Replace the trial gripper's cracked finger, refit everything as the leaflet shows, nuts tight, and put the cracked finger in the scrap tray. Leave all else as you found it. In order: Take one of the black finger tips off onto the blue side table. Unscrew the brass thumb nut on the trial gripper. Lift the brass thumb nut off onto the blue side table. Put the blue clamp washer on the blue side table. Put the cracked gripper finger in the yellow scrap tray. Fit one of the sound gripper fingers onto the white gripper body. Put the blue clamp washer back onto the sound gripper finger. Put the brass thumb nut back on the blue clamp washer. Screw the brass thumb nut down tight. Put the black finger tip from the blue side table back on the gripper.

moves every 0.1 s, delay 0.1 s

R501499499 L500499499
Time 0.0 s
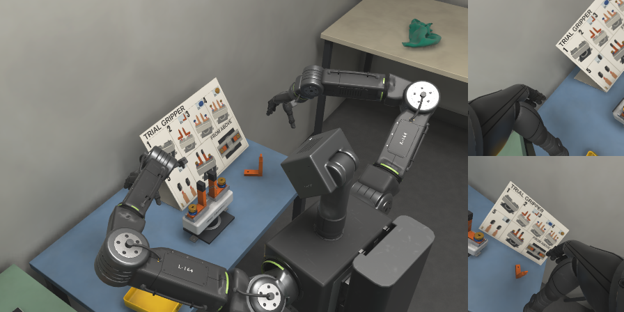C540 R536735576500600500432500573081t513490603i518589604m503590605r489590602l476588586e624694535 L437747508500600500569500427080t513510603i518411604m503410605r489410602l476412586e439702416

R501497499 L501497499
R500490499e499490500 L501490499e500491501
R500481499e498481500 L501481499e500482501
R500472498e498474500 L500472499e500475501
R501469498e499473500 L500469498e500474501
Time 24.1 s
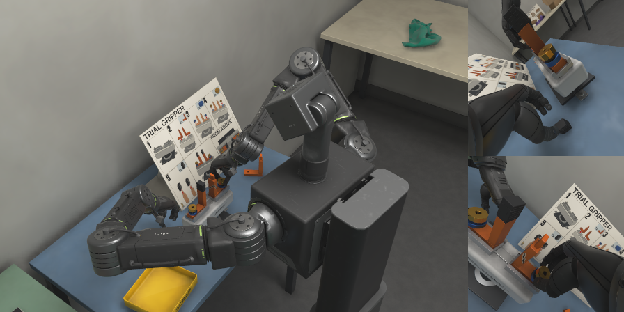C540 R489780554502600499413502550018t515524604i519555605m504555604r492533550l482533546e555692581 L445799529500600501440500420028t512481604i520440605m506441605r492466555l482467549e425729442

R502500500500435501500t495508498i500498500m501498500r499501498l500501498e533504509
R501499501499450502500t496504499i500499500m501499500
R499498502499472503500i500497499m501496499
Rt500512496i499493498m500492497r500501500l500501500
Rt501520493i498490497m499489496
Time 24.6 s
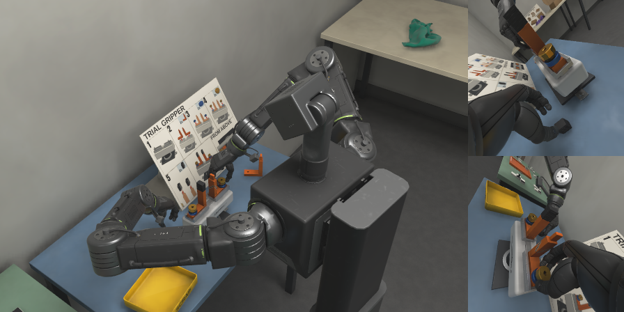C540 R489780554500600500403500477021t512523604i520556605m506557605r491534548l482534543e568695585 L445799528500600501440500420028t512481604i520440605m506441605r492466555l482467549e425729442

Rt501524491i498490497m499489496r500501499l500501500
Rt501525490i498489496m499488495
R500499501500501500500t500512497i499495499m500494498e502504502
R500499501500503500500t500499500i501500500m501500500r500500501e504509504
R501500500500517499500t500499500i500501500m500501500e509526509
R501500500501538499500t500498500i500502500m500502500
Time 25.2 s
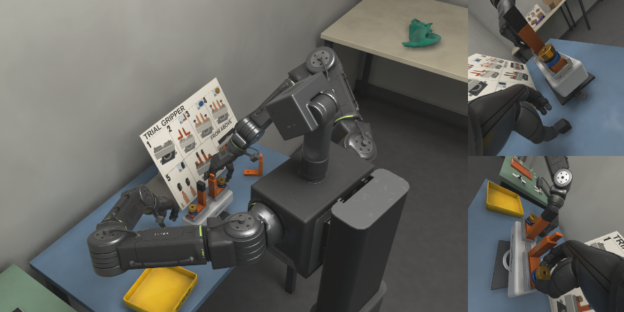C540 R489780554500600500403500478021t512523604i520556605m505557605r492535548l482535543e569696585 L445799528500600501440500420028t512481604i520440605m506441605r492466555l482467549e426729442

R501500501501557501500t500498500i500503500m500502500
R500498501501566502500m500502500e475525501
R500497500501568503500i500501500m500501500e455505491
R500498498501567501500t500498500r500499501l500499501e437479477
R500499498502567500500t500498500m500501500r500500502l500499503e429464465
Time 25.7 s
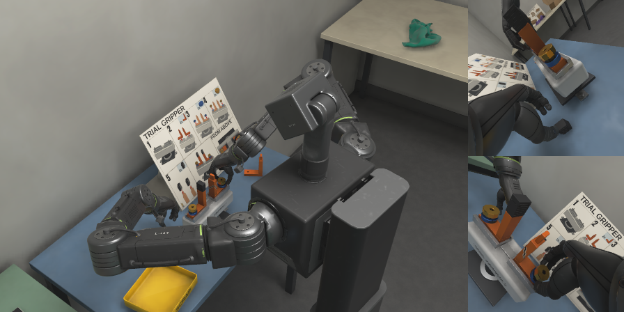C540 R489780555501600499415502553027t512520604i520559605m505560605r492535548l482535544e563707587 L446799529500600500440500420028t512481604i520440605m506441605r492466555l482467549e425729442

R500499499502567500500t500498500i500501500r500498503e429454452
R501498500502553500500r500499505l501499504e446461455
R501497500502531500500
Rl501499502
R502499501r500500502l500500501
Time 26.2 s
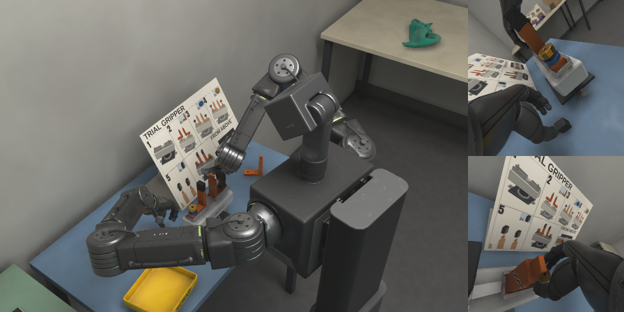C540 R488780554499600499485500599030t512518604i520560605m505561605r492533553l482533548e538692572 L445799528500600501440501420028t512481604i520440605m506441605r492466555l482467549e425729442

Rl500500501
Rl500500501
Rt500504500i500496500m500496500
Re498496496
Rt500504500m500496500e497493494
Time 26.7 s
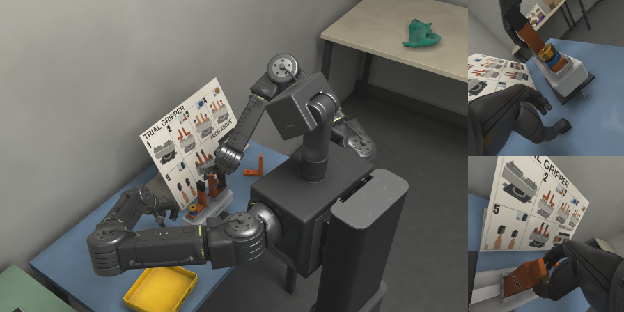C540 R488780554500600500487500599028t512519604i520560605m505560605r492533555l482533550e537692571 L445799528500600501440500420028t512481604i520440605m506441605r492466555l482467549e425729442

R501500500500499500500t501506499i499499500m500498499e497491493
R501500500500484500500t503524492i498490497m499490496r500501498l500500499e505490499
R501500501500462500500t506539479i498481493m499482491r500500497l500500498
R502499501500444500500t505537480i498483493m499484492l501500498e539497524
R502499501500435500500t505539478i498482493m500484492r500500498l501500498e556514538
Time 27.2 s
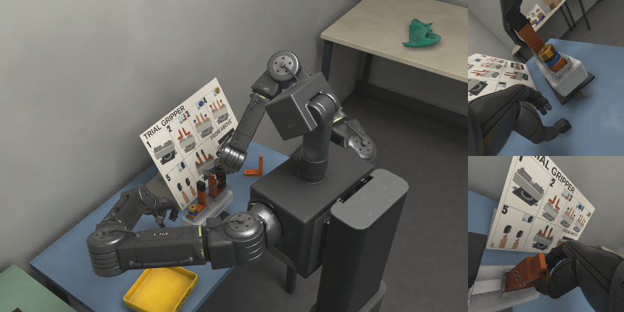C540 R488780554500600500470500595019t513523604i520555604m505554604r492534554l482533549e539688571 L445799528500600501440501420028t512481604i520440605m506441605r492466555l482467549e426728442

R501499501500432500500r500500498l501500498e568531545
R501499501500431501500t503534483i497484494m500486494r500500498e571540541
R501499501500433501500t502527488i497488496m499490496r500500498l500500498e561535529
R502500500499435501500t500519493i498492498m499493498r500500498l500500498e538512512
R501499500499446502500t498510497i499496499m500497499r500500498
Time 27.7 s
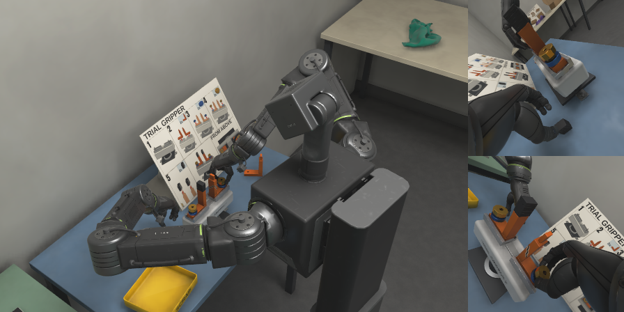C540 R489780554502600500403502524018t514525604i520556605m505555604r492533551l483533546e565698586 L445799529500600500440500420028t512481604i520440605m506441605r492466555l482467549e426728442

R500499501499467503500t498505499i499497500m500498500r500501498l500501498
Rt499503499i499498499m500498499
R500499500t500509498i499495499m500496499
Rt500517494i498491497m500493497r500501499l500501499
Rt501520493i498489497m500491497
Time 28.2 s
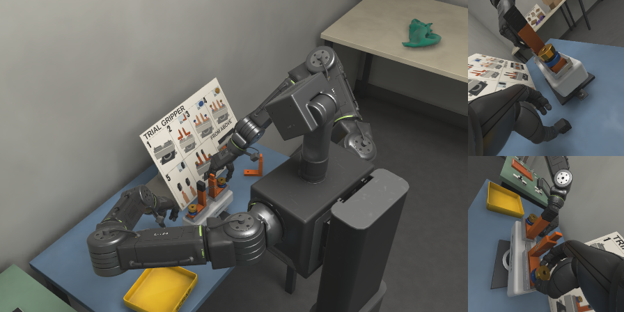C540 R489780554500600500403500476020t513524604i520557605m505556604r492534548l482534543e568694585 L445799528500600501440500420028t512481604i520440605m506441605r492466555l482467549e425729442

R500499500500501500500t500511497i499494499m500495499
R501499500500503500500t500501500i501500500m500501500r500499501l500499501e503507503
R501500499500514499500t500499500i500501500m500502500e509523509
R502501499500534499500t500498500i500502500m500503500
R501500500501553500500t500498500i500503500m500502500
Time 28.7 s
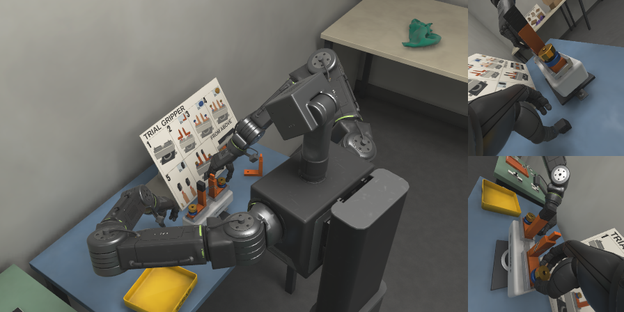C540 R489780554501600500401501486023t513522604i521558605m505557604r492534548l482534544e569697586 L445799528500600501440500420028t512481604i520440605m506441605r492466555l482467549e426728442

R500498500501564502500t500498500m500502500e478528502
R499497499501568502500e457509493
R499498498501568502500t500498500r500500501l500500501e439485480
R500499498501567501500t500498500i499500500r500500503l500500502e429466466
R500499499502567500500t500498500e428453453
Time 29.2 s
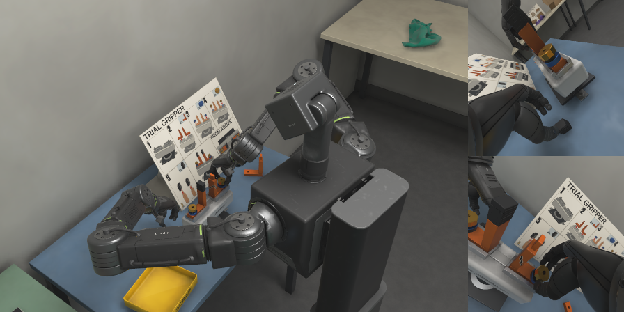C540 R489780554500600498432501573028t513520604i521561605m505560604r492534549l482534544e559706586 L445799529500600500440500420028t512481604i520440605m506441605r492466555l482467549e425728442

R501498500502557500500m500501500r500499503e442459454
R501497500502536500500m500501501r500500502l500500501
Rl500500501
R502499501501505499500r499501503l501499504
hold
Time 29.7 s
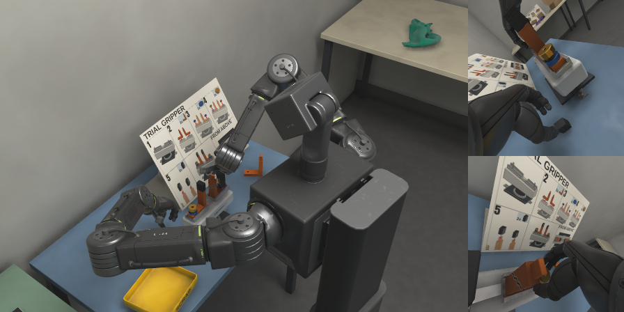C540 R488780554499600500487500599030t513518604i520561605m505561605r492534553l482534547e538692572 L445799528500600501440501420028t512481604i520440605m506441605r492466555l482467549e426728442

Rt500499501r500500502
Rl500500501
Rt500504500i500496500m500495500e500498499
R502500500500499500500t500506500e499494496
Rt500505500i500496500e498492494
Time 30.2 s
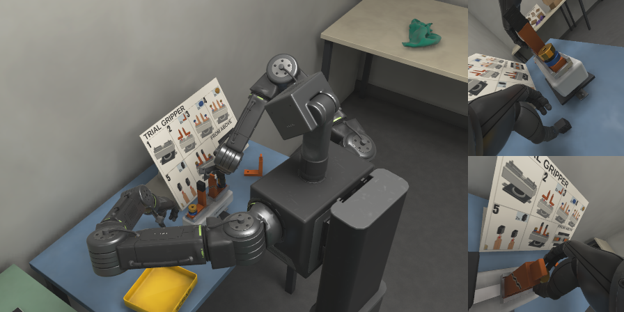C540 R488780554500600500488500599027t512519605i520559605m505559605r492534555l482533550e537692572 L445799528500600501440500420028t512481604i520440605m506441605r492466555l482467549e426728442

R501499500500498500500t501512497i500496499m500495498e498491494
R501499500500488500500t503527490i499489497m499489495r500500498l500500498e504490498
R501499501500467500500t504533485i498485495m499485493l501500498
R501499501500447500500t503530487i498487496m500486494r500500497
R502499501500436500500t502528488l501500498e553510536
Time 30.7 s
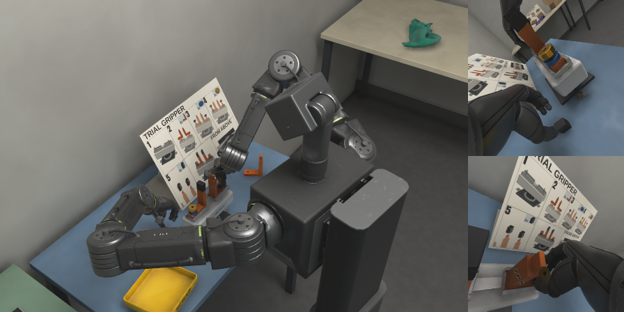C540 R488780554501600500465500594018t513524604i520555605m504555604r492534554l482533548e538688570 L445799528500600501440501420028t512481604i520440605m506441605r492466555l482467549e425729442

R501499501499432500500t501524491i499490497m500489496r500500498e566528544
R501499501499432501500t500518494i499493498m500492497r500500498l500500498e572539543
R502500501500433501500t499513496i499496499m500494498r500500498l500500498e564538532
R502500500500434501500t499509498i499497500m500496499r500500498e544519517
R501500500500442502500t498505499i500498500m500497500r500500498l500500498
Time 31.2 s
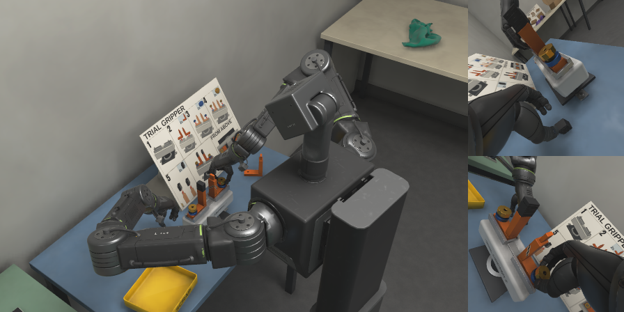C540 R489780554502600500402502519020t514524604i520556605m505556605r492533551l483533546e564697585 L445799529500600501440500420028t512481604i520440605m506441605r492466555l482467549e425729442

R500499501499463503500t498504499r500501498l500501499
Rt498503499i500497499m500496499
Rt498503499i500498499m500497499r499502500l500501500
Rr499501501l500500501
Rt499506498i499497499m500496498
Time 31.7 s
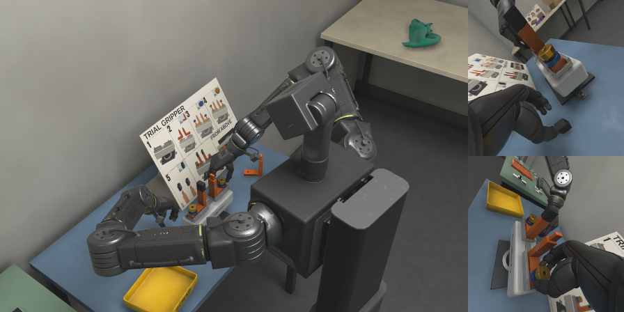C540 R489780554500600500403500476021t513522604i520556605m505556606r492535549l482534544e568695585 L445799528500600501440500420028t512481604i520440605m506441605r492466555l482467549e425728442

Rt499505499i499498500m500497499
R501499500500502500500t500501500i500499500m500499500r500500499l500500499
R501499499500510500500t500499500i500501500m500501500e507517506
R502500499500530499500t500498500i500502500m500502500
R502500500500550500500t500498500i500503500m500502500
R501499501501563501500t500497500i500503500m500502500
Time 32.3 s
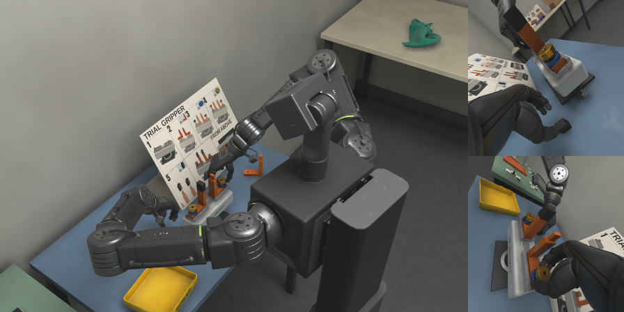C540 R489780554501600500401501489024t513521604i520558605m505558606r491535549l482534544e570700587 L445799528500600501440500420028t512481604i520440605m506441605r492466555l482467549e426729442

R499498500501567502500t500497500i500502500m500502500e461514495
R499498499501568501500m500503500l500500501e442489483
R499498498501567501500m500502500r500500502e431466469
R500498499502567500500t499499500e428456456
R501498500502561500500m500499499r500499505l501499504e437457451
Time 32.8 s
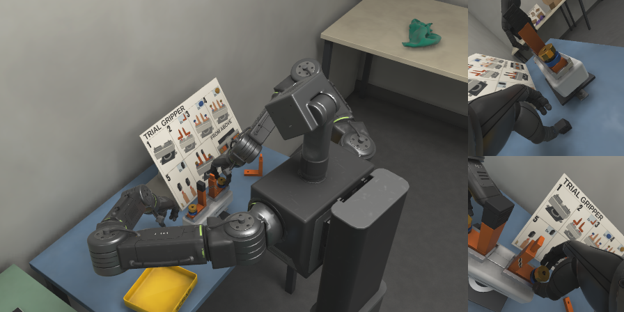C540 R489780554500600498437502577031t513518604i520561605m506562606r491535549l482534545e554703584 L445799529500600500440500420028t512481604i520440605m506441605r492466555l482467549e425729442

R501498500502540500500
R501498500502519500500r500499504l500500503
Rr500500502l500500501
Rl500500502
Rr500500501
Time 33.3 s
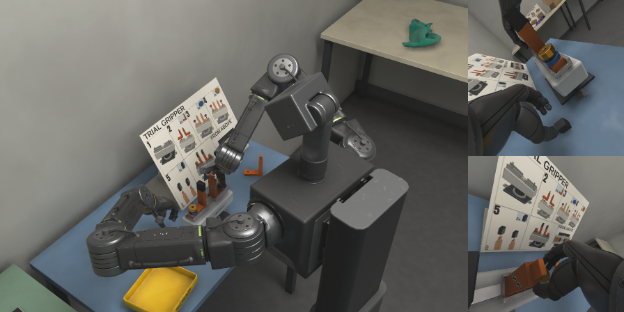C540 R488780554499600500487500599031t513517604i520561605m505561605r492534555l482533549e537692572 L445799528500600501440500420028t512481604i520440605m506441605r492466555l482467549e425728442

Rt500504500i500496500m500497500
Rt500505500i500495500m500496500e498495496
Rm500496500e497492494
R502500500500499500500t501508498i499497499m500497499r500500499l500500499e497490493
R502500500500492500500t503526490i498489496m499490495r500500498l500500498e502490496
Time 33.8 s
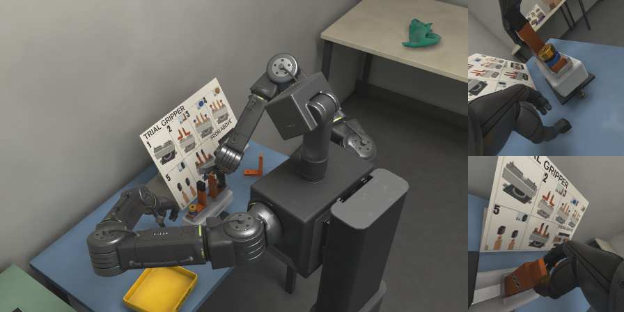C540 R488780554500600500487500599024t512520605i520557605m505557605r492534556l482533550e537691571 L445799528500600501440500420028t512481604i520440605m506441605r492466555l482467549e426728442

R501500501500471500500t505537482i498483494m499484493r500500497l501500498
R501499501500451500500t505538479i498481492m499484492l501500498
R501499501500437500500t506541475i497478491m500483492r500500498l501501498e549506533
R501499501500433500500t504538478i497482492m500485492r500500498l501500498e563524543
R501499501500432500500t502532485i498485495m500488495r500500498l500500498e571538544
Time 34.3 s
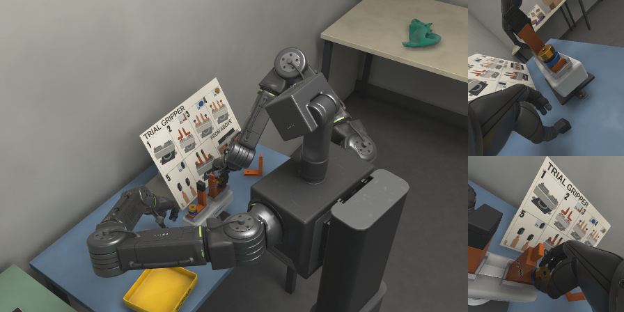C540 R488780554500600500442500582017t514524604i520554604m505554603r492534553l482533547e545688574 L445799528500600501440501420028t512481604i520440605m506441605r492466555l482467549e425729442

R502499501500432500500t500524490i499489496m499492497r500500498l500500498e566539534
R502500501500434501500t499516494i498494498m500496498r500500498l500500498e550524520
R501500500499439502500t498508498i498497499m501499500r500500498e522495503
R500499501499459503500t497504499i499497499m501500500r500501498l500501498
R499498501500480503500t498506498i499493498m501496499
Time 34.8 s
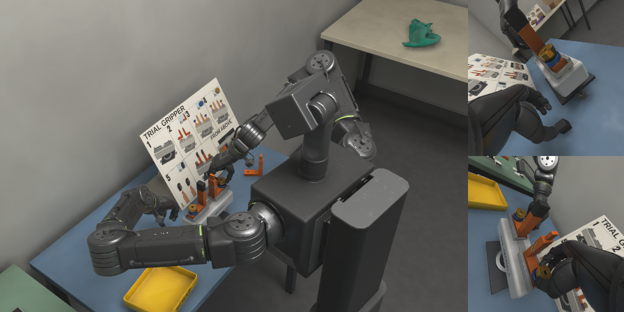C540 R489780554502600500400502494019t514525603i520557605m504557604r492533549l482533545e569698586 L445799528500600501440500420028t512481604i520440605m506441605r492466555l482467549e425729442

R500499501500494501500t500517494i498489497m500491497
Rt502529487i498484495m500486494r500501499l500501500
Rt504537480i497480492m499483492
hold
Rt502529487i497484494m500486494
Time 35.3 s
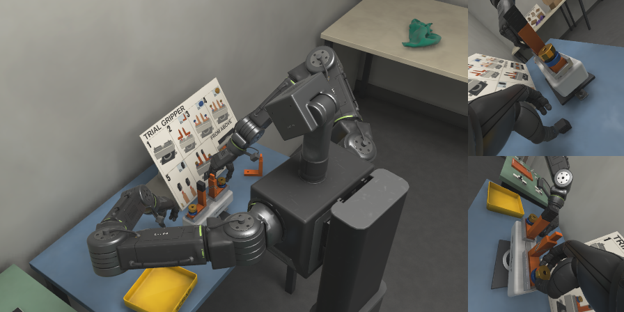C540 R489780554500600500403500476018t513525603i521555604m505555604r492535548l482535543e568694585 L445799528500600501440500420028t512481604i520440605m506441605r492466555l482467549e425729442

R500499500500502500500t500510497i499494498m501495498e502506503
R500499500500507500500t500499500i500501500m501501500e506515506
R501500499500526500500t500499500i500502500m500502500
R502500500501546500500t500499500i500502500m500502500
R500499501501561501500t500498500i500502500m500502500
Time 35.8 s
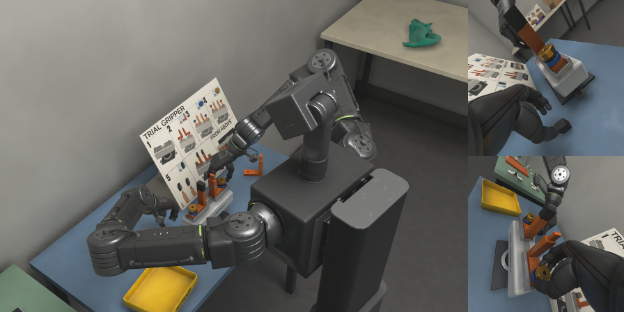C540 R489780554501600500401501486022t513523604i521557605m505557604r492535548l482535543e570699587 L445799528500600501440500420028t512481604i520440605m506441605r492466555l482467549e426729442

R500498501501567502500e466518497
R499498499501568502500e445495485
R500498498501568501500e432472472
R500498498501567500500t500498500r500500501l500499502e428458459
R500498499502564500500e434455451
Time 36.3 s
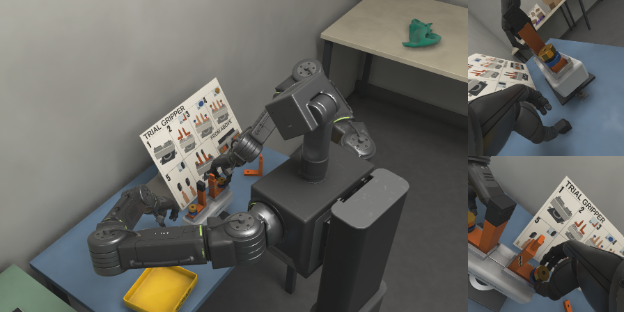C540 R489780554500600498434502575026t513520604i521559605m505559604r492535548l482535543e555704584 L445799529500600500440500420028t512481604i520440605m506441605r492466555l482467549e425729442

R501498500502545500500r500499502e455467460
R501498500502523500500i499501501m500501501r500498503l501499502
Rt500499501i499502501m500502501r500498503l501499503
Rr500498503l500499503
Rr500500502l500500503
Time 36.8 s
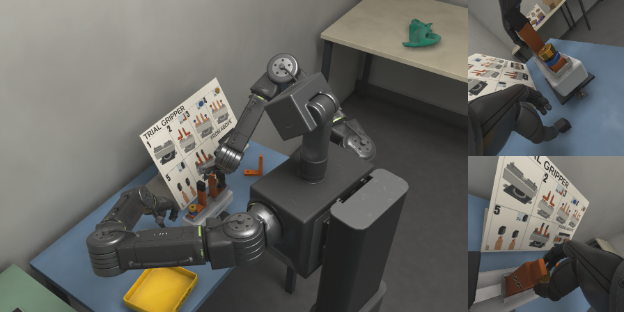C540 R488780554499600500487500599029t513519604i520560605m505560605r492533551l482533547e537691571 L445799528500600501440501420028t512481604i520440605m506441605r492466555l482467549e425728442

Rt500503500i500496500m500498500r500501504
Rt500505500i500495500m500496500
Rm500495500l500500501e498495496
R502499500500499500500t501507498i499497499m500498499r499500500
R502499500500494500500t502521493i498491497m500493497r500500498l500500499e500490494
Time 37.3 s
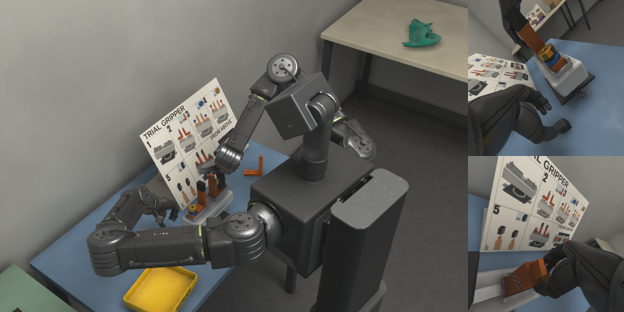C540 R488780554500600500487500599023t513521605i520556606m505557605r492534556l482533550e537691571 L445799528500600501440501420028t512481604i520440605m506441605r492466555l482467549e425728442

R501500501500475500500t502522493i499491497m500493497l501500498
R501499501500454500500t502527489i499487495m500489495r500500497
R502499501500439500500t503534484i498484494m500487494l501500498e545502529
R502499501500434500500t503532486i498486495m500488495r500500498l500500498e560521541
R502499501500432500500t503530487r500500498l500500498e570535544
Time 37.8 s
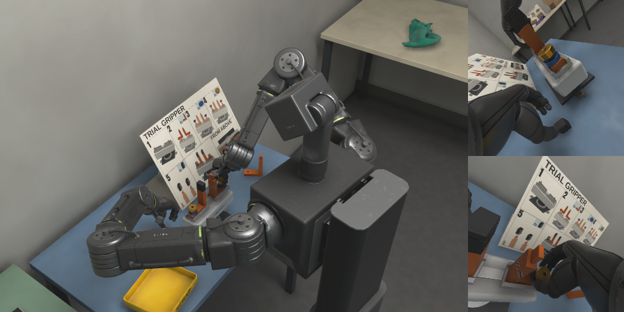C540 R488780554500600500445500584018t513524604i520554604m505555604r492533553l483533548e544688574 L445799528500600501440501420028t512481604i520440605m506441605r492466555l482467549e425729442

R502499501500432501500t502526490i498488497m499490497r500500498l500500498e569541537
R502500501500434501500t501520493i499491498m499493498r500500498e554529523
R502500500499437501500t500513496i499494498m500495499r500500498l500501498e527500506
R501499501499454502500t498507498i500495499m500497499r500500498
Rt498504499i499495499m500497499r500501498l500501498
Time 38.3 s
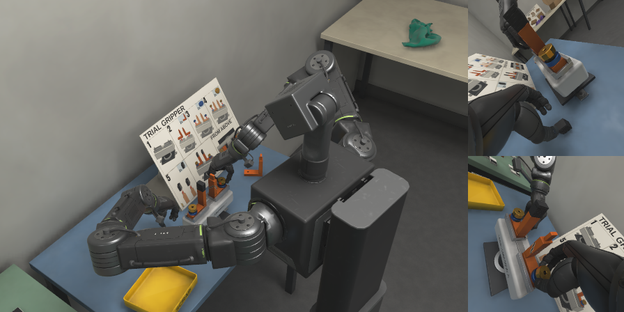C540 R489780554503600500400503497019t514525604i520556605m505557605r492533550l482533545e568698586 L445799528500600501440500420028t512481604i520440605m506441605r492466555l482467549e425729442

R500499501500492502500t499505499i499494499m500496499
Rt500511497i499493498m500494498l500501499
Rt500513496i499492497r499501499
Rt499511497i499493498
R501499500500502500500t499504499i499497499m500498499r500501500
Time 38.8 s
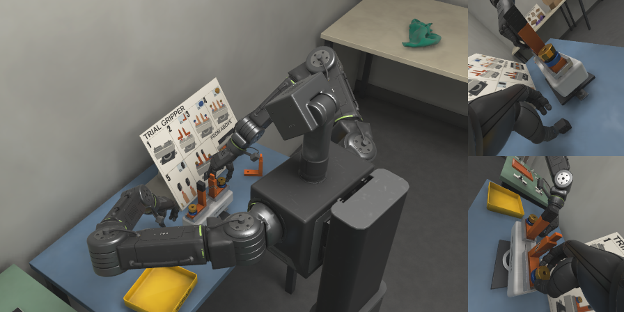C540 R489780554500600500403500476020t514523604i520555605m505556604r492535547l482535543e568695585 L445799528500600501440500420028t512481604i520440605m506441605r492466555l482467549e425729442

R501499500500505500500t500499500i500501500m500501500r501499501l500499500e504510504
R501500500500522499500t500498500i500501500m500502500e509529510
R501500500500543500500t500498500i500502500m500502500
R501499501500559501500t500498500i500503500m500502500e490535506
R500498501501566502500t500497500i500503500m500503500e469520498
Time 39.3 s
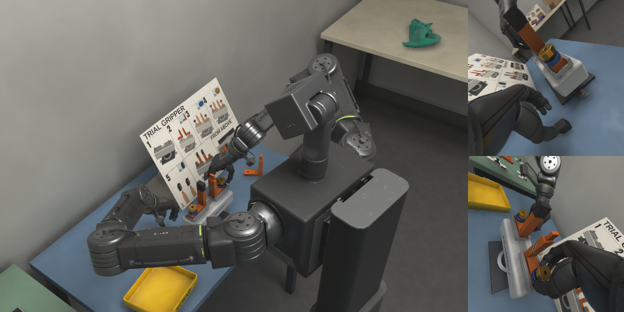C540 R489780554502600500400502508025t513521604i521558605m505559605r492534548l482534543e570702588 L445799528500600500440500420028t512481604i520440605m506441605r492466555l482467549e426728442

R499498500501568502500i499502500m500502500e448499487
R499499498501568501500t500498500m500500501r500500501l500500501e433478474
R499498498502567501500m500499500r499500503l500500503e428461461
R501498499502566500500t499499500m501500500r499499503l500499502e431454450
R501497500502549500500m500501500r499501504l501499505e451464458
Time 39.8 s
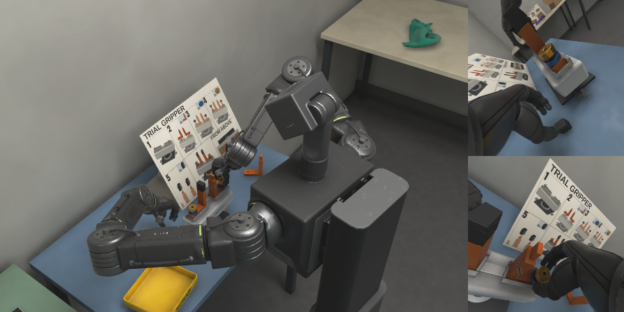C540 R488780554500600498455502589030t513518604i520561605m505560605r492534550l481534545e550701582 L445799528500600500440500420028t512481604i520440605m506441605r492466555l482467549e425729442

R501498500502527500500r500501503
R502499501r500501503
hold
R502499501l500500501
Rt500501500i500498500m500499500r500500501
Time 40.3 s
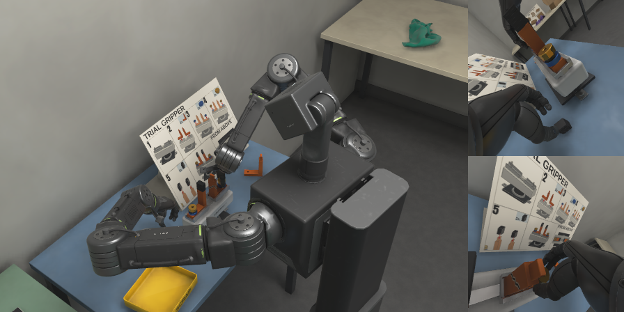C540 R489780555499600500487500599031t513518604i520561605m505561605r492534554l482533549e537692572 L445799528500600500440500420028t512481604i520440605m506441605r492466555l482467549e426728442

Rt500504500i500495500m500495500
Re498496496
R501500500500499500500t500504500m500496500e497491493
R501500500500497500500t501510498i500496499m500497499e497490492
R501500500500480500500t503527490i499488496m500489495r500500498l500500498e508489500
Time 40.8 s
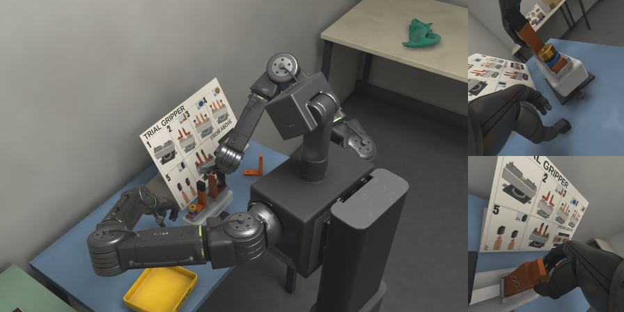C540 R488780554500600500487500599023t513520604i520556605m505556605r492534555l482533550e537690570 L445799528500600501440500420028t512481604i520440605m506441605r492466555l482467549e425729442

R501499501500458500500t504531487i498486495m500487494
R502499501500441500500t504531486i498485494m500488494r500500498l501500498e543500528
R502499501500434500500t504534484i497483494m499485494r500500498l501501498e559519541
R502499500500432500500t503532486i498484495m499486495r500500498e569535545
R501499501500432500500t501526489i498487496m500489496r500500498l500500498e568541538
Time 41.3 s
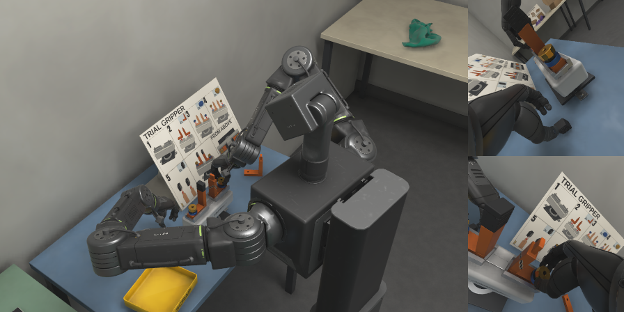C540 R489780554501600500425501566018t514524604i520555605m504554604r492534552l483534547e549689577 L445799528500600501440501420028t512481604i520440605m506441605r492466555l482467549e426728442

R502500501500433501500t499520493i499490497m501493497r500500498l500500498e558533526
R502501500499435501500t498513496i498493498m501495498r500500498e532507509
R501499501499450502500t497508498i499495499m501497499r500500498l500500498
R500498501499472503500t498504499i499495499m501497499r500501498
R500499501t498503499i499496499m501498499l500501499
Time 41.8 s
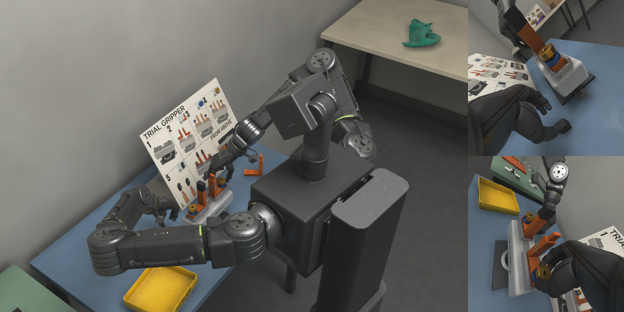C540 R489780554501600500402501480019t513524604i520556605m505556605r492534549l482534544e569697586 L445799528500600501440500420028t512481604i520440605m506441605r492466555l482467549e425728442

Rt498503499i499497499m501498500
Rt498504499i499496499
Rt499507499i499495499m500497500
R501500500500501500500t500503499i499497499m500498499
R501500500500503500500t501500500i500501500m500500499e503508503
R502500499500518499500t500499500m500501500e509526509
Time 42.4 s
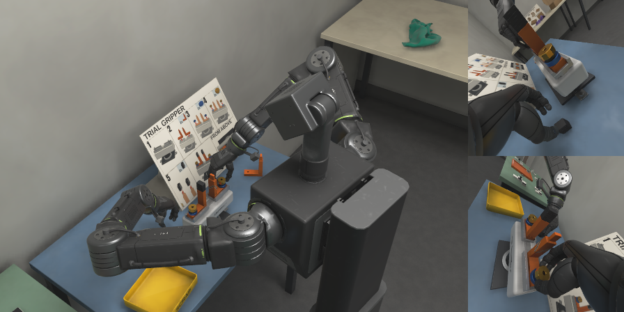C540 R489780554500600500403500476020t513523604i520556605m505556605r492535548l482535544e569695585 L445799528500600501440500420028t512481604i520440605m506441605r492466555l482467549e425729442

R502500499500539499500t500498500i500502500m500502500
R501499500501557500500t500497500i500502500m500503500
R500498501501565502500t500497500i500502500m500502500e473524500
R499498500501567502500i500502500m500502500e453503490
R499498498501567502500m500501500e436481477
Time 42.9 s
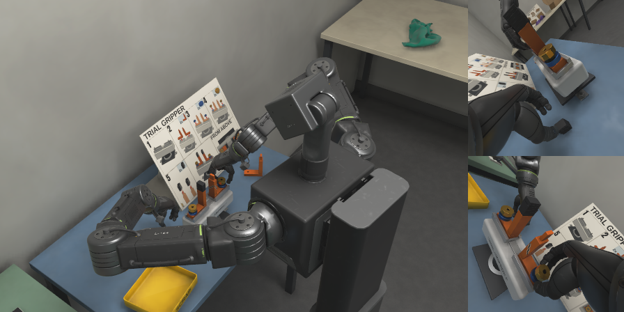C540 R489780555502600499406502534027t513520604i521560605m505559605r492535548l482535544e567707588 L445799529500600500440500420028t512481604i520440605m506441605r492466555l482467549e425728442

R499499498502567501500t500499500r500500502l500500502e428464464
R500498499502567500500t500499500r500500503l500500503e429454451
R501498500502554500500i499500500m500501500r500499503l500499502e446462455
R501497500502532500500r500500502l501498503
Rr500500502l500499504
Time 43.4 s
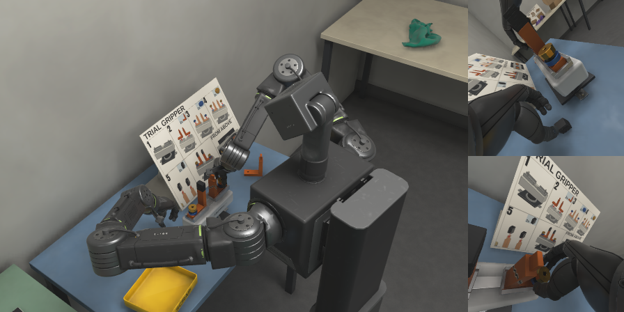C540 R488780554499600499477501597030t513518604i520561605m505561605r492535551l482534546e540694574 L445799528500600500440500420028t512481604i520440605m506441605r492466555l482467549e425729442

Rr500500502l500499502
Rl500500502
Ri500499500r500499503
Rt500504500i500495500m500495500e499496498
Ri500495500
